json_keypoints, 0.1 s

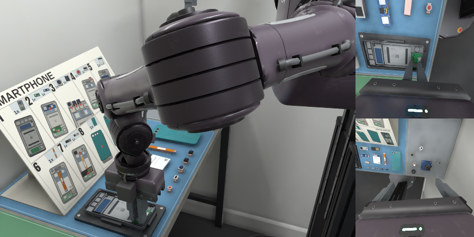R 364 -276 379, 0 0 -100, 0 -100 0, 110. L 404 252 35, 0 0 -100, -98 20 0, 11. Base. Camera 234 730 548, 15 -86 -48, -99 -17 -1
{"right": {"points": [364.7, -276.0, 498.8, 364.5, -210.9, 378.9, 364.4, -340.9, 378.8]}, "left": {"points": [404.0, 251.9, 155.0, 388.9, 254.9, 35.0, 418.8, 248.8, 35.0]}, "base": [0.0, 0.0, 0.000]}

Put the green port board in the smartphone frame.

{"right": {"points": [364.7, -276.0, 498.8, 364.6, -210.9, 378.9, 364.5, -340.9, 378.7]}, "left": {"points": [403.8, 252.0, 155.0, 386.1, 255.5, 35.0, 421.4, 248.3, 35.0]}}
